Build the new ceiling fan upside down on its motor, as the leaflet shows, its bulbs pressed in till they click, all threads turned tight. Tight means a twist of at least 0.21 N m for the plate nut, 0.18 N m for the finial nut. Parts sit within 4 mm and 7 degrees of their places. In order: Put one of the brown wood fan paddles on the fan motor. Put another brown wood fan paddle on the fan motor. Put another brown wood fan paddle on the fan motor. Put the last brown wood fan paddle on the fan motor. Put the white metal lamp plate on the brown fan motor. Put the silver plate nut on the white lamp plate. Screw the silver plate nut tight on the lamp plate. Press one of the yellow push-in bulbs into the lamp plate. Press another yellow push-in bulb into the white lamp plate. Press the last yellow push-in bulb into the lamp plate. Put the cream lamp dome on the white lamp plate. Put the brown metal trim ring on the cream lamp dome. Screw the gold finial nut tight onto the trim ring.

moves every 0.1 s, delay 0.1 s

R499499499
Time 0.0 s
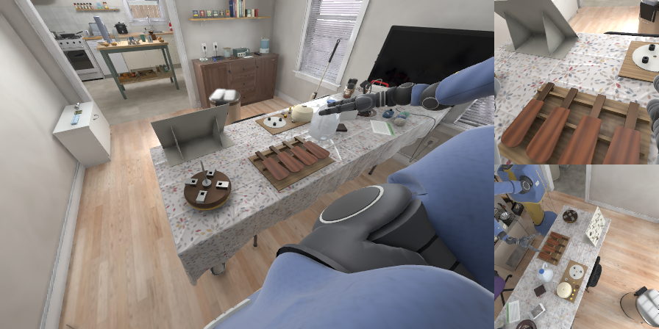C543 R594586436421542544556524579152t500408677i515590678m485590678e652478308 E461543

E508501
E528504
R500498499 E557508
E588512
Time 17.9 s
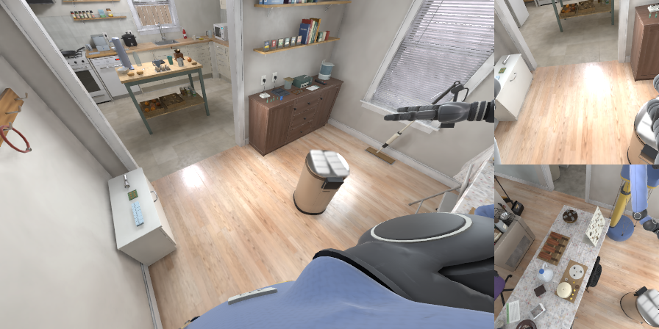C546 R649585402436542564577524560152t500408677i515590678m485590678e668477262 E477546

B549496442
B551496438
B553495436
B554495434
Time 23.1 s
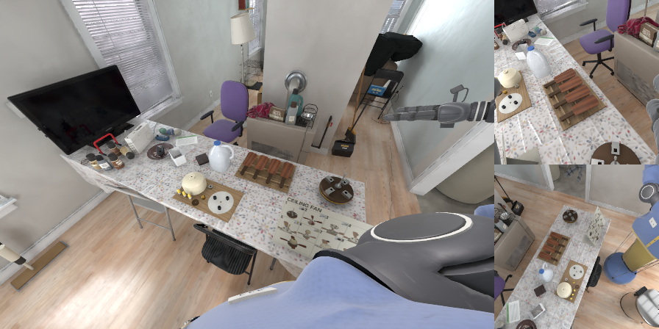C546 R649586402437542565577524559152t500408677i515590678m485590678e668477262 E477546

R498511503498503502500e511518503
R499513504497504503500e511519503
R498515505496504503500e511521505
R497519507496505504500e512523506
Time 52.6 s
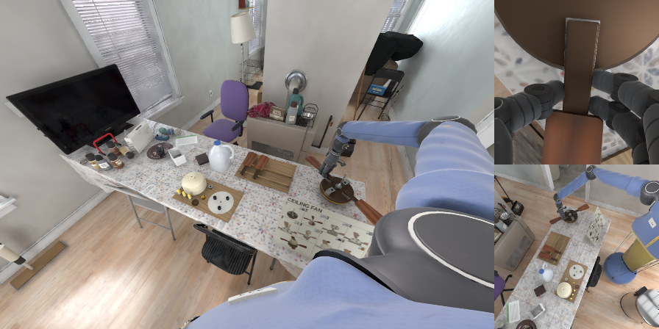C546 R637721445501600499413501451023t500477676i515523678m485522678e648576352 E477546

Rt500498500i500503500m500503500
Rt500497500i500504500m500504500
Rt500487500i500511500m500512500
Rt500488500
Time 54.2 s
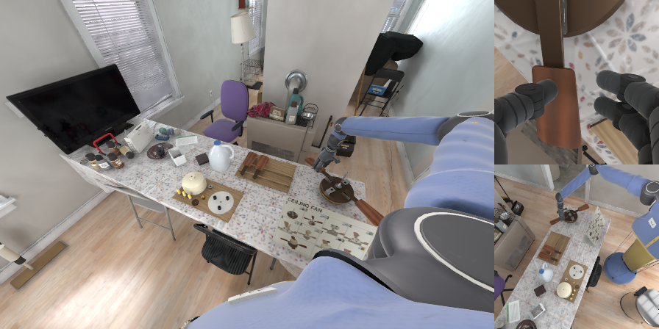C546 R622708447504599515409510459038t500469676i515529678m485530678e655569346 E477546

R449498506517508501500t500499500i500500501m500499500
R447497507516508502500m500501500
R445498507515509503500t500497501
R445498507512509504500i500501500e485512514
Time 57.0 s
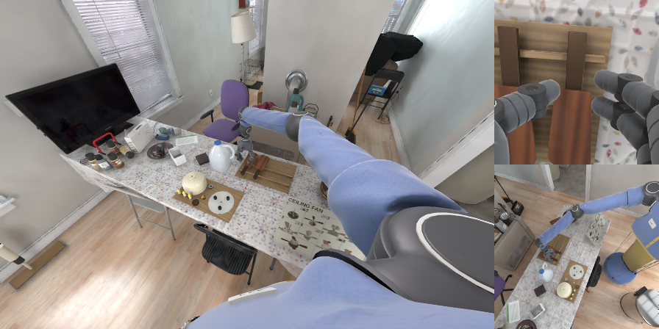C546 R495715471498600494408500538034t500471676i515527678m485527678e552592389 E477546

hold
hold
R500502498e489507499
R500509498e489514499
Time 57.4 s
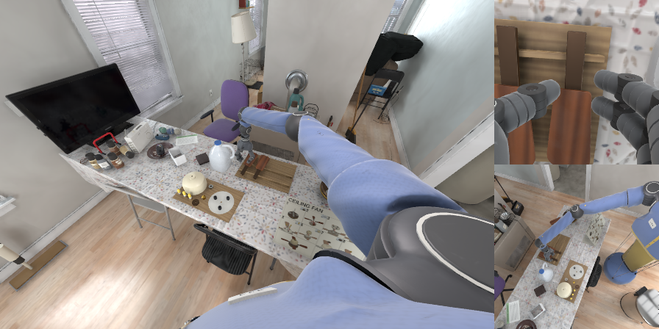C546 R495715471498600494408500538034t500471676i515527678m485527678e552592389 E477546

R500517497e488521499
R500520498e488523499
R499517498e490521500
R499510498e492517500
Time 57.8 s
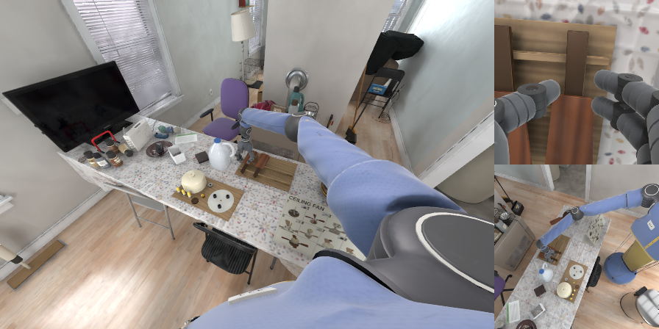C546 R495716471498600494408500538034t500471676i515527678m485527678e551592389 E477546

Re492509500
hold
R500498497
hold
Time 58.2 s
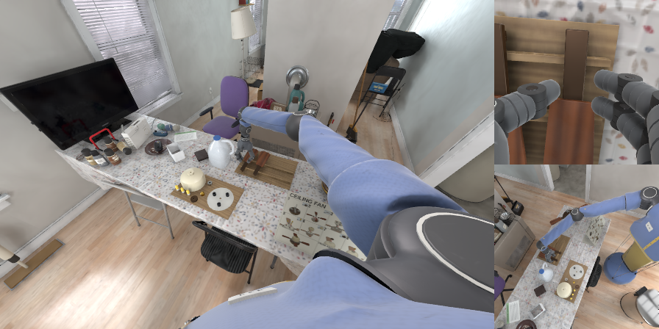C546 R495715471498600495408500538034t500471676i515527678m485527678e552591389 E477546

hold
R501503498
R502508498
R502513497
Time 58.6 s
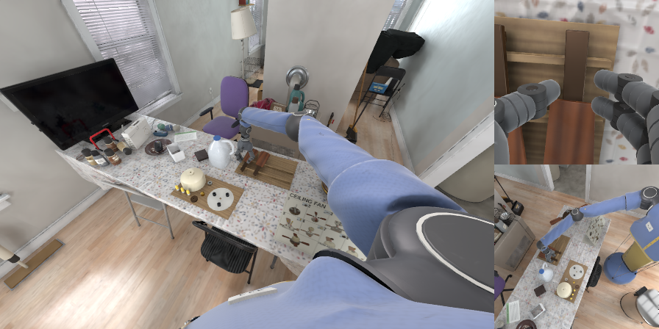C546 R495716471498600495408500538034t500471676i515527678m485527678e552592389 E477546

R502516497
R502514498
R501510500
R501507501
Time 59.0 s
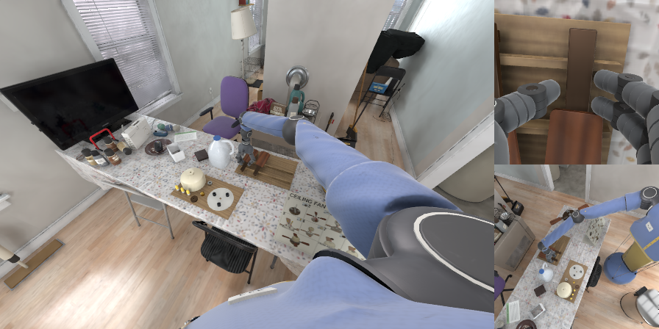C546 R496723471498600494408500538034t500471676i515527678m485527678e548596388 E477546

R502505501
Rt500504500i500498501m500497500
Rt500510500i500496500m500490500
Rt500504500i500495500
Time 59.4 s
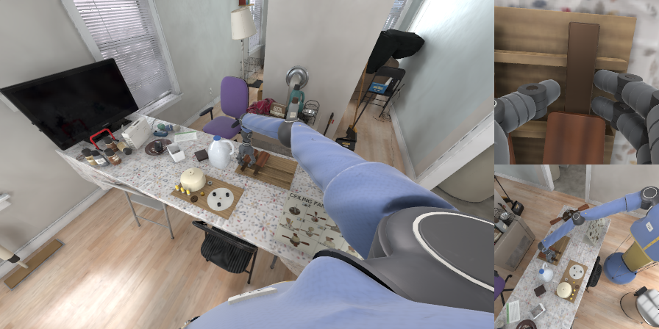C546 R497726472497600494408500538032t500472676i515526678m485527678e545598387 E477546

Rt500499500i500495500m500501500
Rt500505498i500496499m500497499
Rt500516494i500491496m500491496
Rt500524490i500486494m500483494
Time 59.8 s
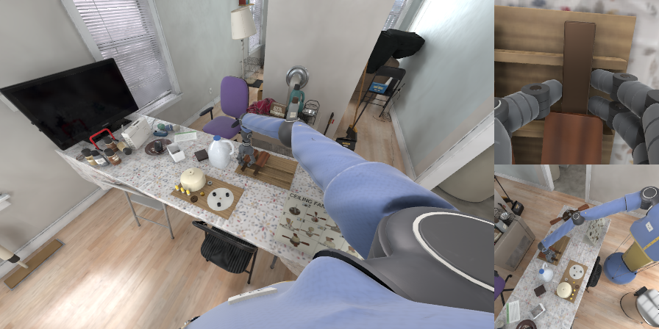C546 R497725472498600495408500538026t500474677i515522678m485523678e545597387 E477546

Rt500524490i500483494m500482494
Ri500483494m500482494
R500495498
R500490498
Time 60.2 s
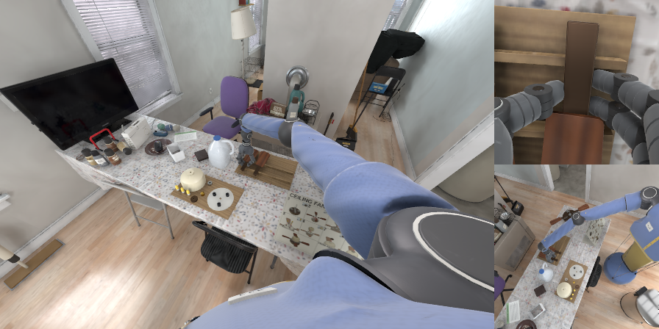C546 R497725472498600495408500538022t500478676i515522677m485522678e545597387 E477546

R500484497
R500480497
R500482498
R500487498
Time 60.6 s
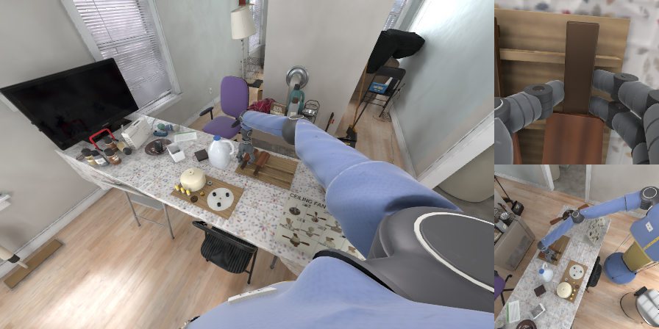C546 R497720472498600495408500538022t500478676i515523677m485522678e549595388 E477546

R499493498
hold
hold
hold
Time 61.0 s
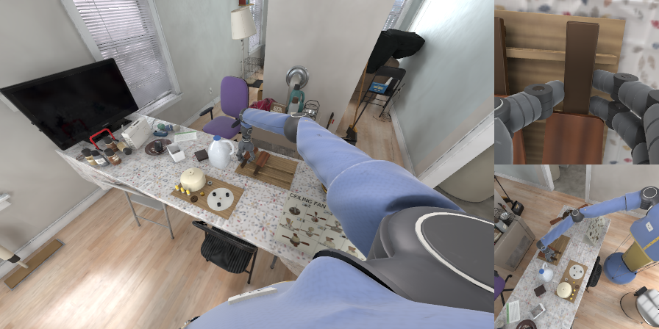C546 R497717472498600494408500538022t500478676i515523677m485522678e550593388 E477546

R500492498
R502486497
R511482492501495500500
R521482487501489500500
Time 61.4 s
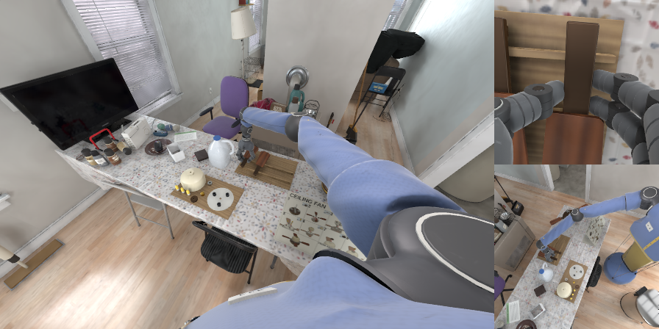C546 R497715472498600494408500538022t500478676i515523677m485522678e552592389 E477546

R533486482501482501500
R541491477501477501500e551490497
R545493475500476501500e552489493
R545493475500475501500e550489491
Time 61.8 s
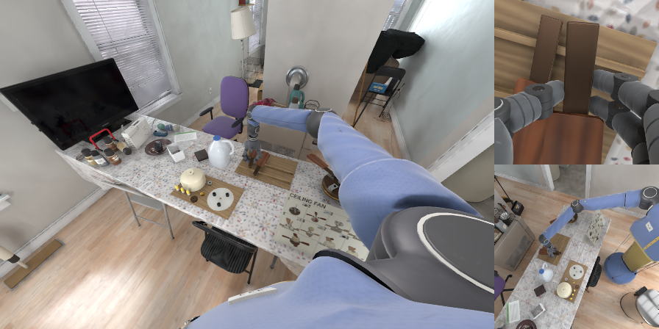C546 R510710465499600496401499514022t500478676i515523677m485522678e575587388 E477546

R545494475500475501500e547491489
R546494475500475501500e546490487
R545493475500475501500e544489486
R546494475501475500500e543488485
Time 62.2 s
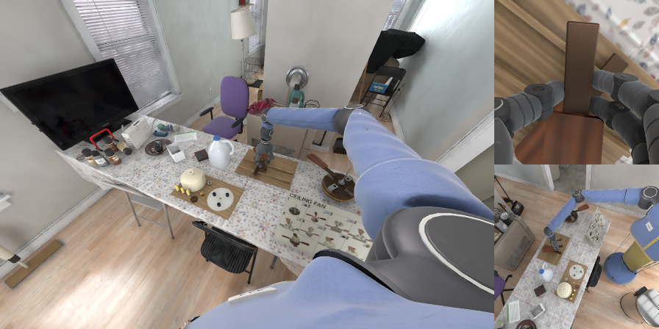C546 R527708456499600496402498481022t500478676i515523677m485522678e598581383 E477546

R545493475501476500500
R544493475500476501500
R545494475500475501500
R545494476500475500500
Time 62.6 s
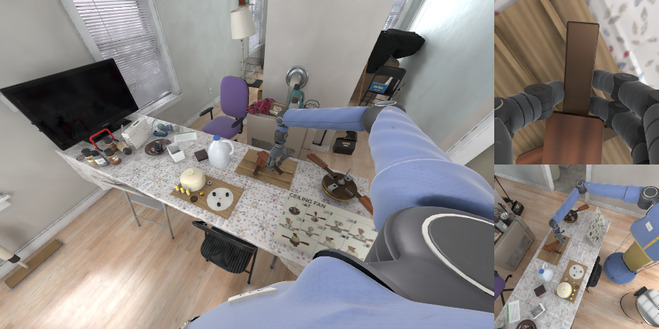C546 R550706444500600497419498442022t500478676i515523677m485522678e618575375 E477546

R545493476500476500500
R545493475500475500500t500522491m500481492
R545493475500475501500e534487476
R544493476500476501500
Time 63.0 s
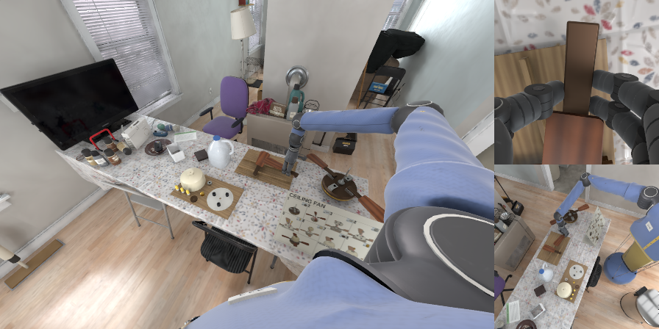C546 R570704434501600498447499415022t500478676i515523677m485522678e636570365 E477546

R545494475500475500500
R545494475500475500500
R545493475500476500500
R545494475500476500500
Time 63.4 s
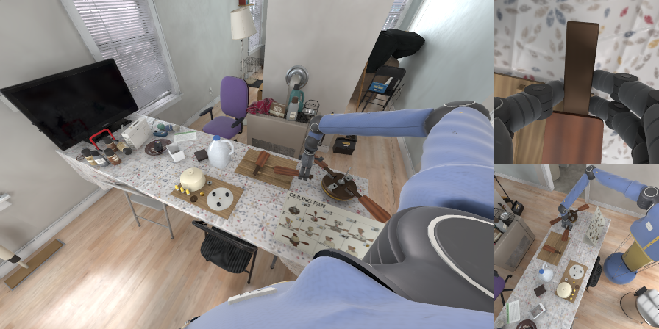C546 R590702424501600498482499402022t500478676i515522677m485522678e650564353 E477546

R545494475500475501500
R545494475500475501500
R545493475500475500500
R543495476500476500500
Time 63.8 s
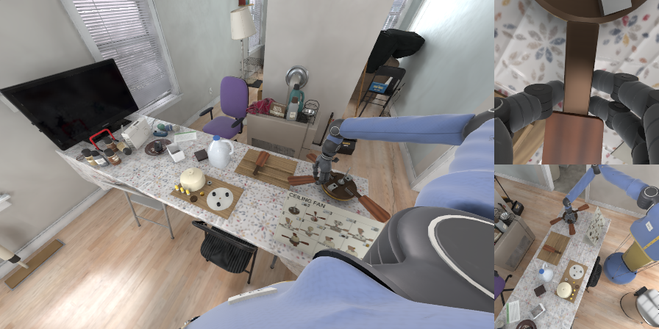C546 R610700414502600499519499402022t500478676i515522677m485522678e663561337 E477546

R535501480499480500500
R525507485499486500500
R512510493500493500500
R504510497
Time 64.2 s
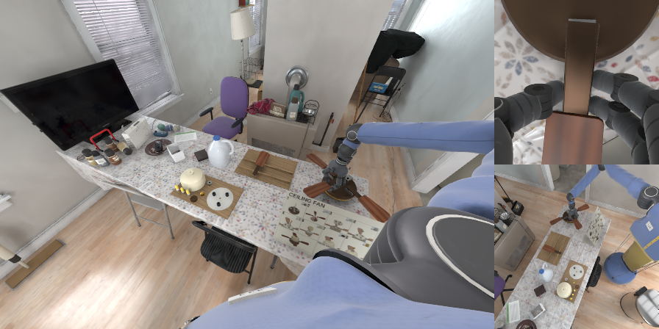C546 R625702406502600499547498412022t500478676i515522677m485522678e670559327 E477546

R499505499
hold
hold
R499499498
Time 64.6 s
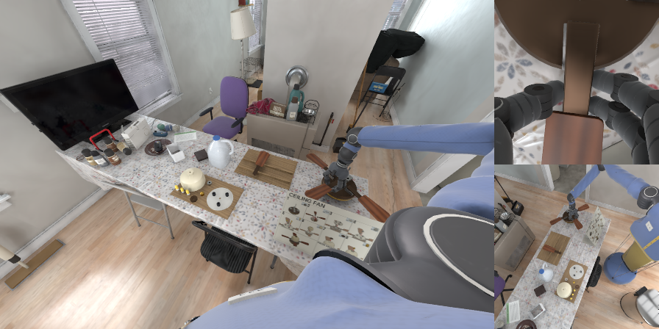C546 R626705405502600499549498413022t500478676i515522677m485522678e670559327 E477546

R497500499500499501500
R496501499
R497501499
R498500499
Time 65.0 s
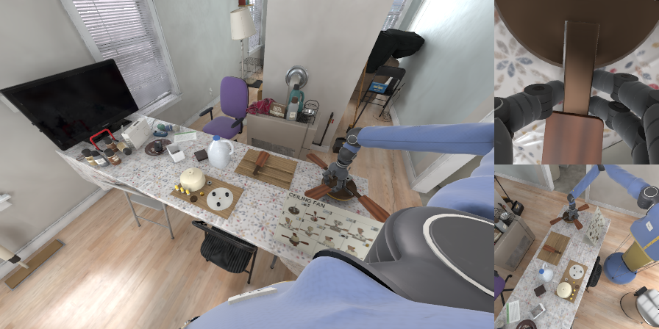C546 R625706405502600499550499413022t500478676i515522677m485522678e670560327 E477546

hold
hold
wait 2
R499498499
Re497498506
